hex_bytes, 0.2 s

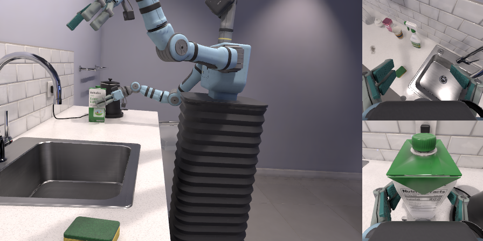R -454 256 1500, -87 44 -22, -25 0 97, 95. L -256 -68 669, -48 76 -45, -65 4 76, 120. Camera 1278, 2 21 98, 100 -9 0

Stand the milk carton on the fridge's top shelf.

8007FC83680080080035E800801800800800800000
